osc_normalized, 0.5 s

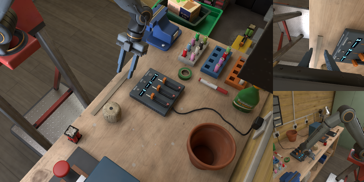R 461 217 41, 0 -46 -89, 100 0 0, 48. Camera 869 -256 877, -31 43 -85, 82 57 -2

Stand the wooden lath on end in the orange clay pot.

[-0.008, 0.004, -0.156, -0.003, 0.003, 0.012, 0.25]
